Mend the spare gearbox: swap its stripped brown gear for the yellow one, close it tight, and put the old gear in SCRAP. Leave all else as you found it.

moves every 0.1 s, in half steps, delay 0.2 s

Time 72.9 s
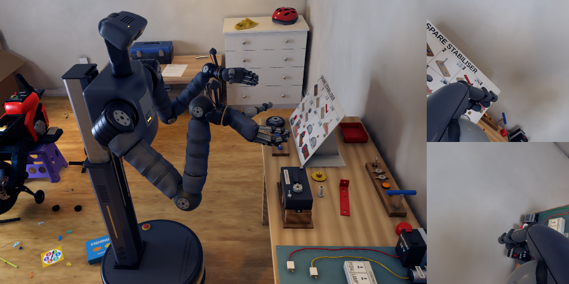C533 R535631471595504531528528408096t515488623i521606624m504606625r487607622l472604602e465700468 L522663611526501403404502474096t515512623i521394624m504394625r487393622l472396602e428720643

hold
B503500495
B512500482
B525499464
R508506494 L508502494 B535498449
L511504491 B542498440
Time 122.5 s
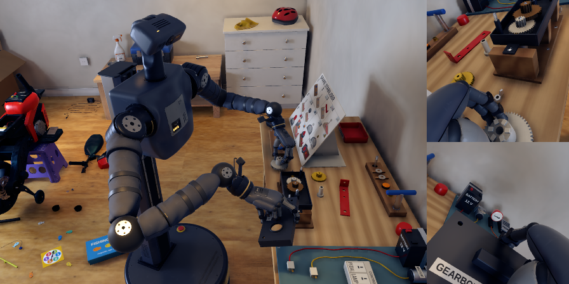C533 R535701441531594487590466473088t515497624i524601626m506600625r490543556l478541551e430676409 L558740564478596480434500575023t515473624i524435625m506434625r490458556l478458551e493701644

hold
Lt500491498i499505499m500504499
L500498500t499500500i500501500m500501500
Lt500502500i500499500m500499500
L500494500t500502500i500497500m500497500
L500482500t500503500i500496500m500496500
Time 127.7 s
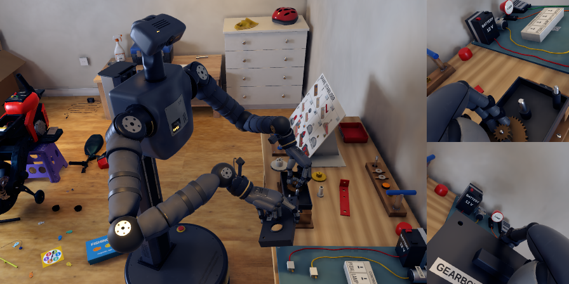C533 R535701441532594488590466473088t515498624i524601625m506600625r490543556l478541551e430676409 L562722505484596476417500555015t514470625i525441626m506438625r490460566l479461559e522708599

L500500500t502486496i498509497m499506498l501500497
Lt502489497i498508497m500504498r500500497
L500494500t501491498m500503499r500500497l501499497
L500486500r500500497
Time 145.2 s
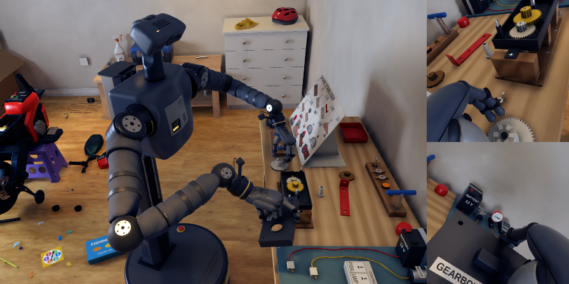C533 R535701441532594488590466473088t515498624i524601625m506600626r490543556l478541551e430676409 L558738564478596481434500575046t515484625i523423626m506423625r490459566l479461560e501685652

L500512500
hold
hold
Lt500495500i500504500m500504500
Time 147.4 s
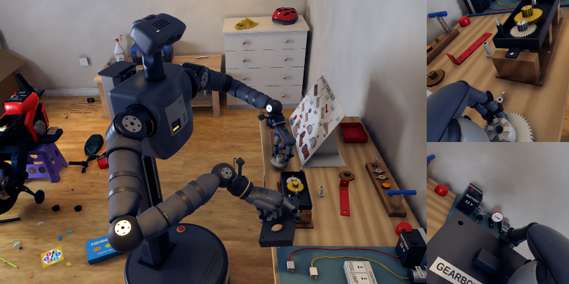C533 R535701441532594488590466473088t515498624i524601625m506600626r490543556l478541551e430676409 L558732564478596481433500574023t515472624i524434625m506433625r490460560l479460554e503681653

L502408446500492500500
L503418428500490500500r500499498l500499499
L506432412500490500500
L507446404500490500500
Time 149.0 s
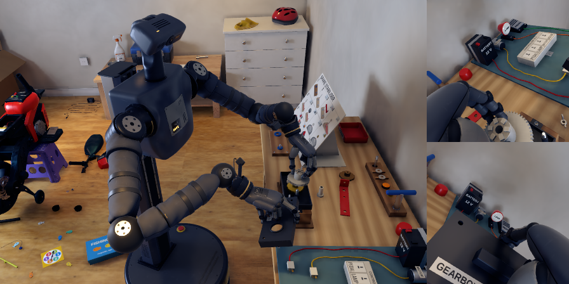C533 R535701441532594488590466473088t515498624i524601625m506600626r490543556l478541551e430676409 L562705493484596476417500556023t516472624i524434625m506433625r489457556l478458551e534696590

hold
hold
L498510501501500498500
L495520503503500497500
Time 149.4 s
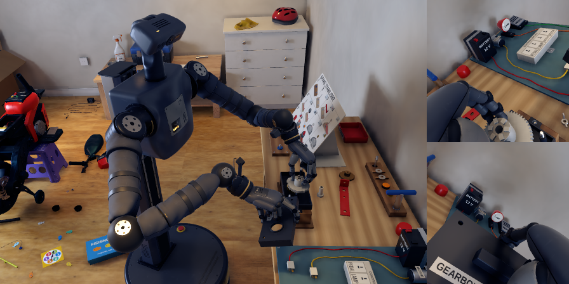C533 R535701441532594488590466473088t515498624i524601625m506600626r490543556l478541551e430676409 L562708493484596476417500555023t516472624i524434625m506433625r489457556l478458551e533697590

L495522503
L498518501
L500516500
L500516500
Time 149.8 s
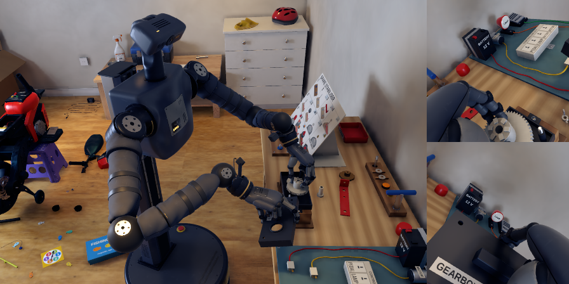C533 R535701441532594488590466473088t515498624i524601625m506600626r490543556l478541551e430676409 L561712493486596477417501555023t516472624i524434625m506433625r489457556l478458551e532699591

L499518502
L499516502t503483495m499509496
L498516499
L498516499
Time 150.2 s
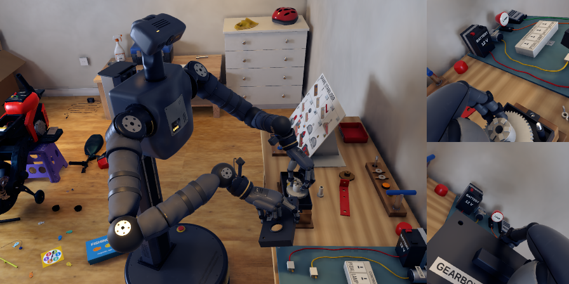C533 R535701441532594488590466473088t515498624i524601625m506600626r490543556l478541551e430676409 L561716493485596477417501555023t516472624i524434625m506433625r489457556l478458551e531700592

hold
L499502502
hold
hold
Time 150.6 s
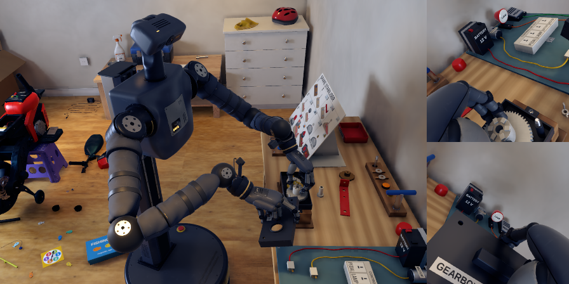C533 R535701441532594488590466473088t515498624i524601625m506600626r490543556l478541551e430676409 L561718493486596477417501555023t517472624i524434625m505434624r489457556l478458551e530701592

Lt500483495i498509498m500508497
hold
hold
L498500501
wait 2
Lt499488497i499507498m500506498
L499498502t500496499i500502499m500502499
L499496502t500501500i500499500m500499500
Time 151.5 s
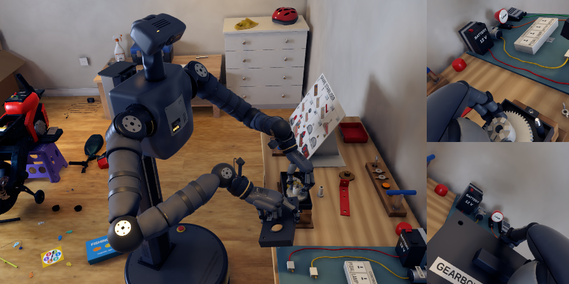C533 R535701441532594488590466473088t515498624i524601625m506600626r490543556l478541551e430676409 L561718493486596477417501555023t517472624i523434625m505433624r489457556l478458551e530701592

L499494502t500502500i500498500m500498500
L499482502t500503500i500497500m500497500
L499466502t500504500i500496500m500496500
L500446508t499507500i500495500m500494500r500502504l500502504
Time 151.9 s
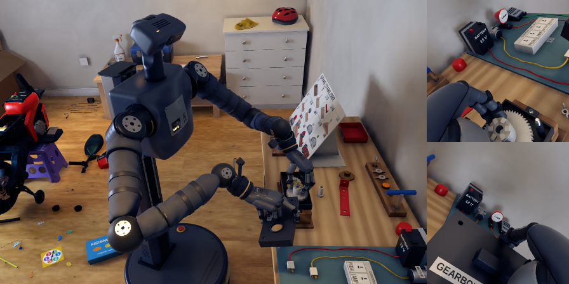C533 R535701441532594488590466473088t515498624i524601625m506600626r490543556l478541551e430676409 L561717494485596477417501555028t517474624i524431625m505431625r489457556l478458551e530700592

R501498504 L501434517502500499500m501497500r500501504l500501503
R512498529501498502500 L505442545507498498500m501498500r500502507l501502506
R525498560502496507500 L509458572507498496500t499501500
R537498585501494511500 L513480594507498496500r500500504l500500503
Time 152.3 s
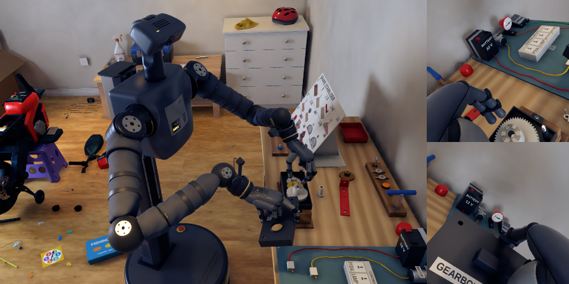C533 R536701443531594489591467474088t515498624i524601625m506600626r490543556l478541551e433677410 L561704498487597479416500554039t516480624i524426625m506426625r490459560l478460554e534696593

R543496597502490513500 L514500605510498495500r500500502l500500502
R546496602504488516500e604506544 L514514605512498495500r500500502
R544498601505488518500e604498551 L513522600512498493500
R543498599505488518500e598496557 L510534597511498493500l501500501e469482595
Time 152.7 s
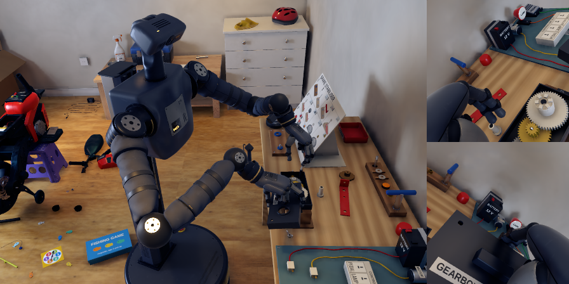C533 R545701463522597492595476479088t515498624i524601625m506600626r490543556l478541551e453680418 L565703520491599486415500553040t515481624i524426625m506426625r490460565l478461558e532693610

R545500600505488518500e591494564 L509546593510498495500r500500501
R546502602505488516500e586492568 L510562583512496495500
R545506600505488516500e576492572 L509576567510496495500
R541514592504490514500e564496572 L504590547510498495500
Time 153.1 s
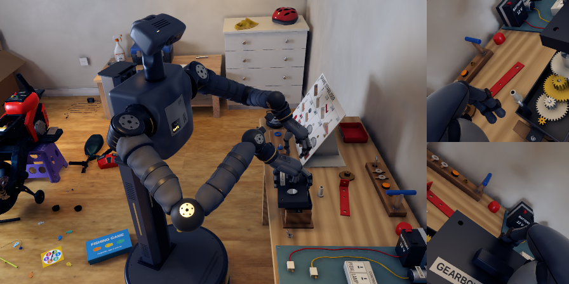C533 R554701485509600497599491487088t515498624i524601625m506600626r490543556l478541551e474679431 L567713540496600494414500551040t515481624i524426625m506426625r490460566l479461559e525690629

R536522580503492509500e550498568 L503596530508498494500
R523536553502496507500 L500586515505498497500
R511538526501498502500 L499568504502500499500
R502526507 L498538499502500499500
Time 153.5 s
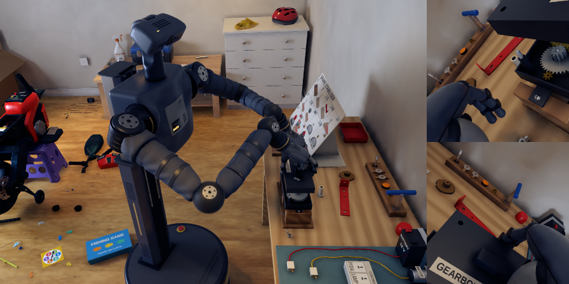C533 R562706502500600500600500493088t515498624i524601625m506600626r490543556l478541551e485679445 L568733548499600499413500550040t515480624i524426625m506426625r490460566l479461559e517692636

hold
hold
hold
hold
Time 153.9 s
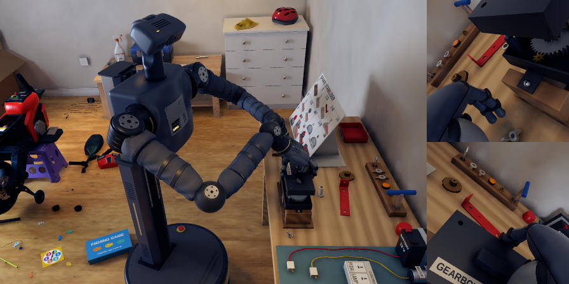C533 R562710503500600500600500494088t515498624i524601625m506600626r490543556l478541551e484681446 L568738548500600500413500550040t515480624i524426625m506426625r490460566l479461559e516693635

hold
L501500498
hold
L501498498
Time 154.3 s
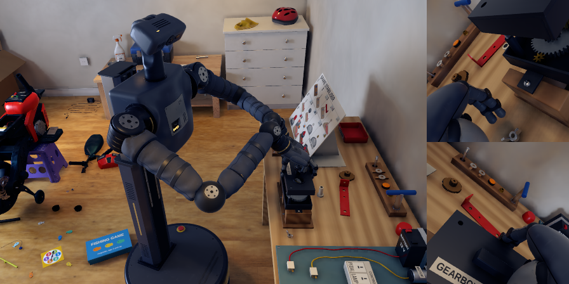C533 R562710503500600500600500494088t515498624i524601625m506600626r490543556l478541551e484681446 L568738548500600500413500550040t515480624i524426625m506426625r490460566l479461559e516694635

hold
hold
hold
R498512501
R495524503501500498500
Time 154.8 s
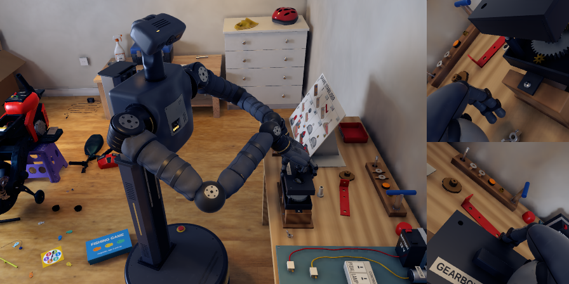C533 R562710503500600500600500494088t515498624i524601625m506600626r490543556l478541551e484681446 L568737548500600500413500550040t515480624i524426625m506426625r490460566l479461559e516694635

R496526501
R498520499501502498500
R500518500
R500520500
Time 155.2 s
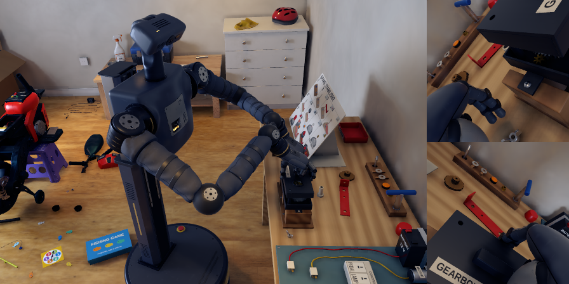C533 R561714503501600500600499493088t515498624i524601625m506600626r490543556l478541551e482684446 L568737548500600500413500550040t515480624i524426625m506426625r490460566l479461559e516694635

R500518500
R500518500
R500518500
R498516499
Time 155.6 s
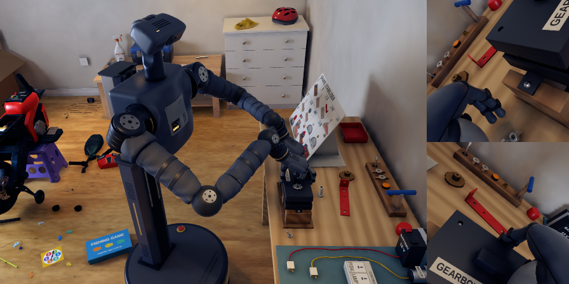C533 R561718503502600501600499493088t515498624i524601625m506600626r490543556l478541551e481686446 L568737548500600500413500550040t515480624i524426625m506426625r490460566l479461559e516694635

R498510499
hold
hold
R500502500t501527500i499486502m500486500
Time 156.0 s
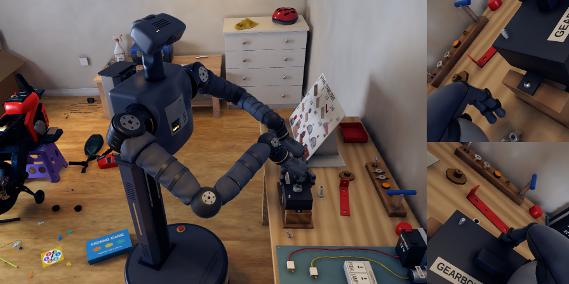C533 R561721503502600501600499493088t515498624i524601625m506600626r490543556l478541551e481687447 L568737548500600500413500550040t515480624i524426625m506426625r490460566l479461559e516694635

R500500500t501500500i500499500m500499500
Rt500499500i500501500m500501500
R500494500t500497500i500502500m500502500 L500500500
R500478500t500497500i500503499m500503500
R500462500t500494499m500504500r500499502l500499501
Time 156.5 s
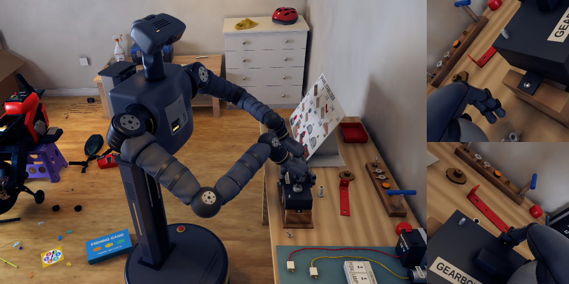C533 R561721503501600501600499493094t515494624i524604625m506602625r490543556l478541551e481687447 L568738548500600500413500550040t515480624i524426625m506426625r490460566l479461559e516694635

R500462500t500494499r501497503l501497503
R500470500i500501500r500498506l501498505e508482494
R500484500r500499504
hold
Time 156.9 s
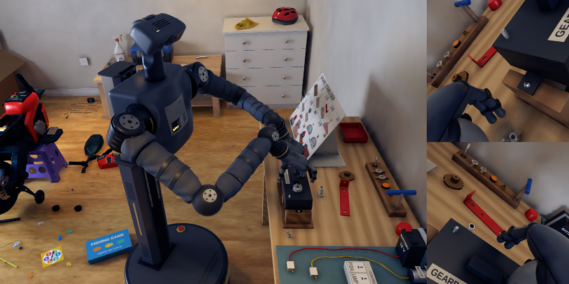C533 R561713503502600501600498493096t515488623i524606624m506606625r490540559l479539554e483683446 L568738548500600500413500550040t515480624i524426625m506426625r490460566l479461559e516694635

Rr500500502l500501503
Rr500500502
R500496500500498500500t500504501i500496501m500496500r500500504l500500503 Lt500496500i500504500m500503500
R499480498500496500500t500512501i500488501m500488500 Lt500495500i500505500m500504500
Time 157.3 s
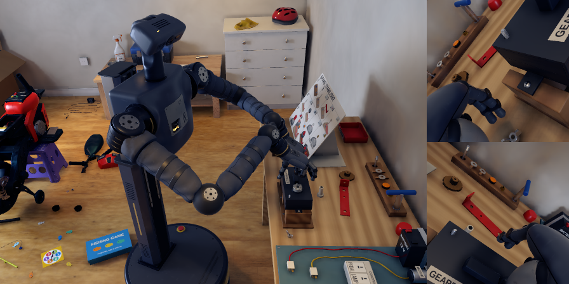C533 R561713503502600501600498493096t515487623i524606624m506606625r490541563l478540558e483683446 L568737548500600500413500550040t515480624i524426625m506426625r490460566l479461559e516694635

R499462491500494500500t500511501i500488501 Lt500495500i500505500
R496456480500492500500t500513500i500488500m500488500 Lt500496500i500505500m500504500
R491460468500490500500t500513500i500489500m500488500 Lt499500500i500501500m500501501
R486470452502486501500t500513500i500489500m500488500 Lt500492498i500504499m500504499r500500499
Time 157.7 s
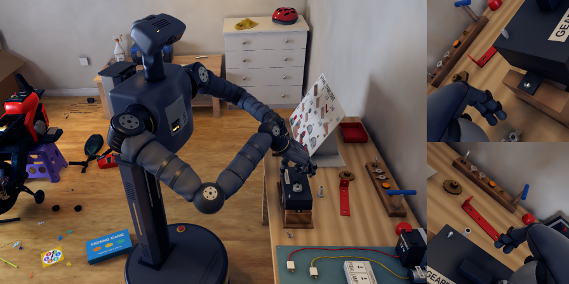C533 R561707501502600500600499497078t515500624i524593626m506594625r490541566l478539559e483680443 L568738548500600500413500550029t515475624i524431625m506430625r490460566l479461559e516694635

R484484436501482502500t500514500i500489500m500488500 Lt500499500i500501500m500502500r501500500
R482496430499480502500t500512500i500488500m500488500 Lt501493498i500504499m500504499r500500499
R482506430500480500500t500510500i500488500m500488500 Lt500502501i500499501m500500501r500500501
R482518430500478500500t500509500i500489500m500489500e449498449 Lt500495499i500503499m500502499r500500499
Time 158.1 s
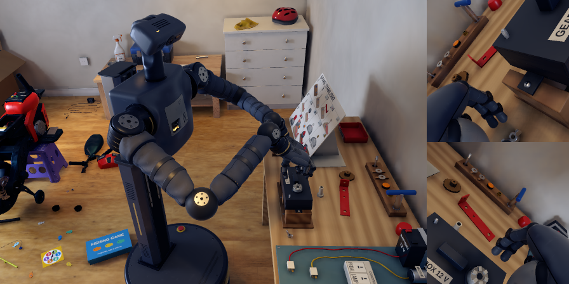C533 R558702489501600501600499510046t515517624i524578626m506578626r490541566l478539559e476678433 L568737548500600500413500550023t515471624i524434625m506433625r490460566l479461559e516694635

R481526431500476500500t500507500i500494500m500494500 Lt499503501i500498500m500499500r500500501
R483532434500476500500t500502500i500496500m500496500 Li500499500m500499500
R485542441499478502500i500499500m500499500 Lt500504501m500499501
R486554450499480502500t500504499i499496499m500496499
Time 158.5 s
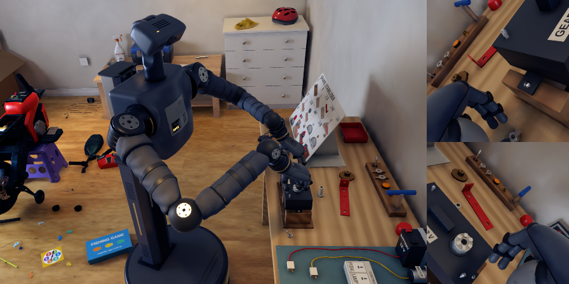C533 R554707474501600501596499527028t515525624i524568626m506568626r490541566l478539559e465678424 L568737548500600500413500550022t515471624i524434625m506433625r490460566l479461559e516694635

R490562459500480500500t500502500i500499500m500499500
R492568470500480500500t500505499i500497499m500497499
R495572482500482500500t500500501i500501500m500501500
R497572491500486500500
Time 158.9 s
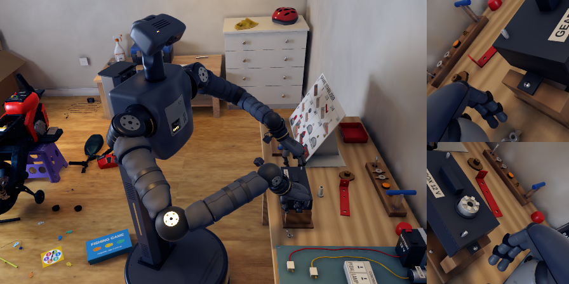C533 R551721465500600501591500541023t515527624i524565625m506565625r490541566l478539559e458682421 L568737548500600500413500550025t515473624i524433625m506433625r490460566l479461559e516694635

R497568495500490500500
R498556499
R498540499
R500522500498500499500
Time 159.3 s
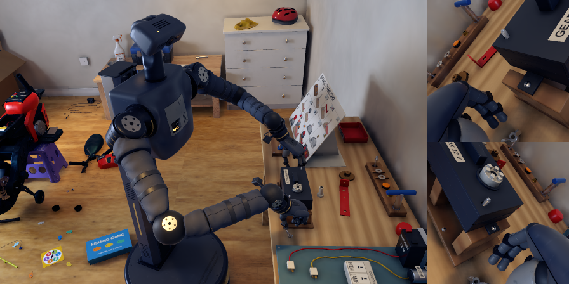C533 R551735463500600501588500548024t515527625i523566625m506566625r490541566l478539559e456687423 L568738548500600500413500550025t515473624i524433625m506433625r490460566l479461559e516694635

Ri500501500
hold
hold
hold
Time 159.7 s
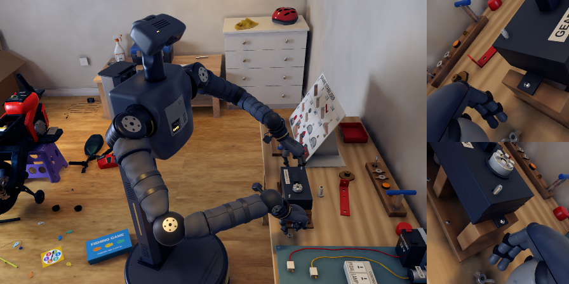C533 R551738463500600500588500548025t515527625i523567625m506566625r490541566l478539559e456688424 L568738548500600500413500550025t515473624i524433625m506433625r490460566l479461559e516694635

R498510501500492500500 L500512500500498500500
R498522501500484500500 L500524500500496500500
R499528502 L500528500
R500526500500496500500 L498526499
R498522499 L500522500
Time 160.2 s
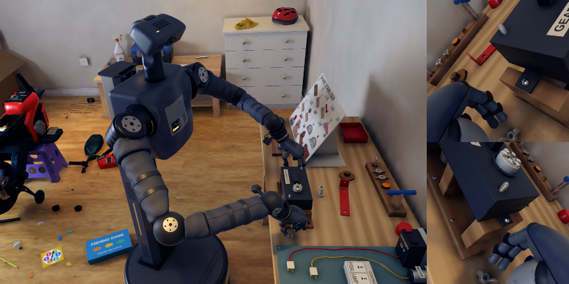C533 R550741464500600500584500554025t515527625i523567625m506566625r490541566l478539559e456689425 L568741548499600500412499548025t515473624i524433625m506433625r490460566l479461559e515696634

R498514499 L500516500
R500508500 L500508500
hold
Rt500500499
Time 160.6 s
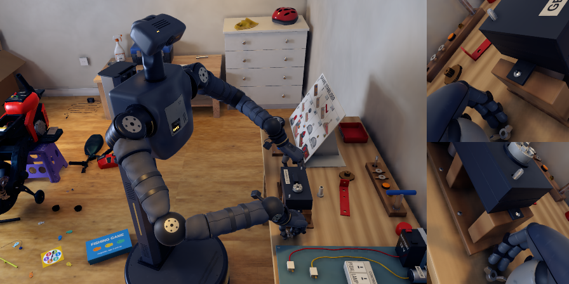C533 R550745464500600500584500555025t515527625i523567625m506566625r490541566l478539559e456691425 L568745548500600500412500548025t515473624i524433625m506433625r490460566l479461559e514697634

hold
Rt500506499i500497500m500496500 Lt500496500i500504500m500504500
Rt500505500i500496500 Lt500495500m500505500
Rm500495500 Li500505500m500505500
Rt500503500i500496500m500495500 Lt500494500i500505500m500505500
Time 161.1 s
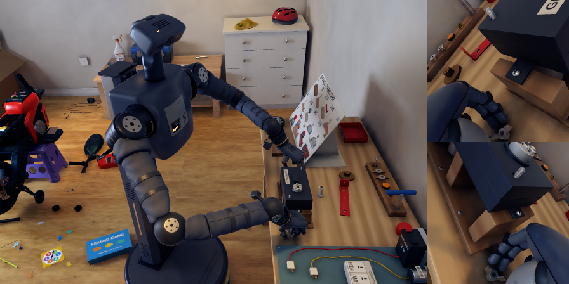C533 R550745464500600500584500555019t515530624i523565625m506564625r490541566l478539559e456691425 L568745548500600500412499548020t515472625i524436625m506436625r490460566l479461559e514697634

Rt500504500i500496500m500495500 Lt500495500i500505500m500505500
Rt500504500i500496500m500495500 Lt500494500i500505500m500505500
Rt500505500i500496500m500495500 Lt500493499i500505500m500505500
Rt500505500i500496500m500495500 Lt500493499i500505500m500505500
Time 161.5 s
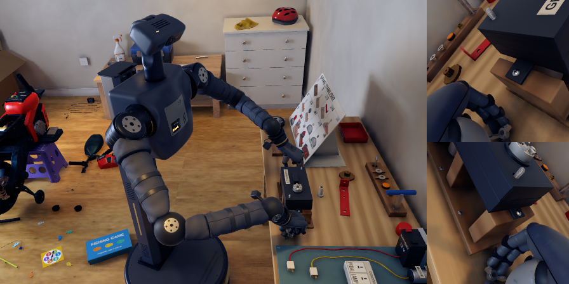C533 R550745464500600500584500555012t515532625i523560625m506558625r490541566l478539559e456691425 L568745548499600500412499548011t515468625i524442625m506442625r490460566l479461559e514697634

Rt500501500i500496500m501500500 Lt500497499i500502500m500501500
Ri500495500 Lt501493498i499502499m500502499r500500499
Rt500506499i500499500m500498499 Lt501488496i499503498m500503497r500500497l500500497
Rt501511497i499498499m499495498r500500498l501500498
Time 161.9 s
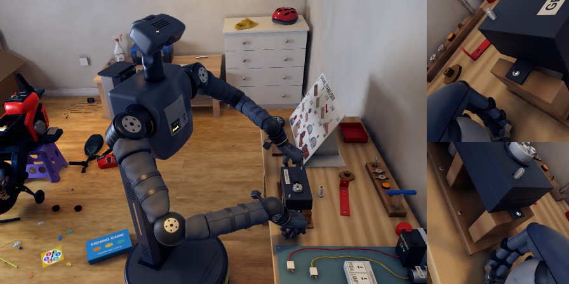C533 R550745464500600500584500555008t515533625i524557626m507556626r490541566l478539559e456691425 L568745548500600500412499548007t515467625i524444626m506444626r490460566l479461559e514697634

Rt501513496i499498498m499494498r500500497 L500500500i499505498m499504498r500500497l501500497
R500496500i499496498l501501497 L500494500r500500497l501499498
R500486500t501510497i499495498r500500497 L502484501t500492498r500500497l501499498
R502474499i499494498r500500497l501500498 L502470501t500493499i499505499m500503499r500500497l500500498
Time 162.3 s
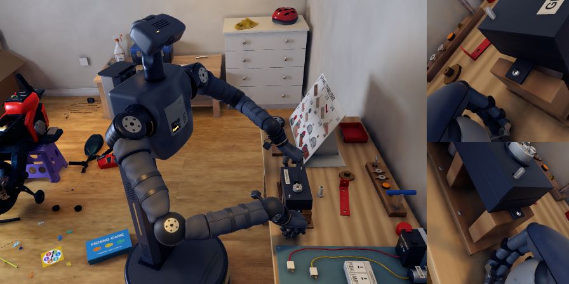C533 R550745464500600500584500555005t515536624i524558625m506555625r490540563l479539557e456690425 L568745548499600500412499548006t515464624i524443625m506444625r490460562l479460556e514697634

R500464500m500494498l500500498e504480489 L500458500r500500497l500500498
R500444500r500500497l500500498 L500436500i499504499r500499498l500499498
R500424500 L498416499l500499499
R500410500t500509497r500501497l500501498 L500402500
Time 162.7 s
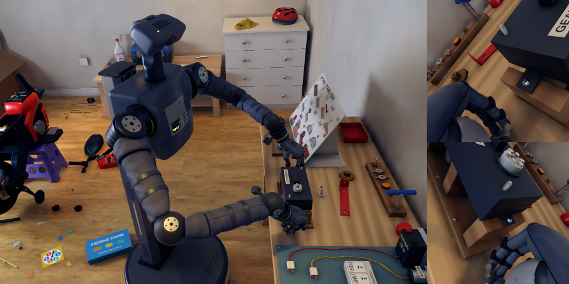C533 R550737464500600500584500555005t515536624i524558625m506554626r490540560l479540555e457687423 L568735548500600500412500548006t515465625i524444626m506444625r490460559l479460553e516694635

R500406500 L500402500
R500410500 L501412496
R501420504502502501500r500501498l500501498 L502430488500502500500
R502440520502508501500 L503452463500504500500
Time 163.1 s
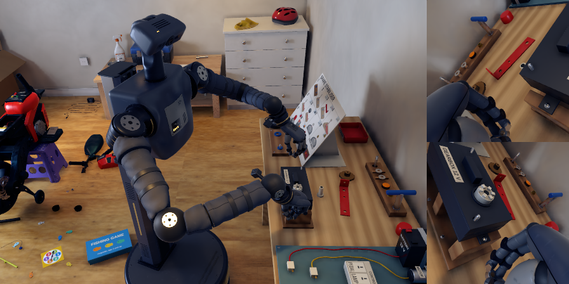C533 R550717464500600500584500555005t515535624i524557625m506554626r490541557l478541553e458679420 L568715548500600500412500548006t515465625i524444626m506444625r490459559l479459553e522688634

R505462539500514500500 L507472437500506500500e538508438
R506484562499520502500 L509490415500508500500
R508498578499522502500 L511500409500510500500
R507504573500520500500 L508504421500508500500
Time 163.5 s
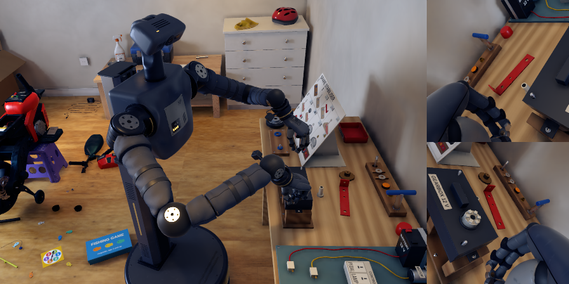C533 R551708472500600500589500546005t515535624i524557625m506554626r490542556l478542551e463676421 L569708535500600500415500552006t515465625i524444626m506444625r490459559l479459553e530689621

R504502556501514498500 L506504439
R499502529 L502502467498502499500i499505498r500499499
R500500508
R500500500500500500500
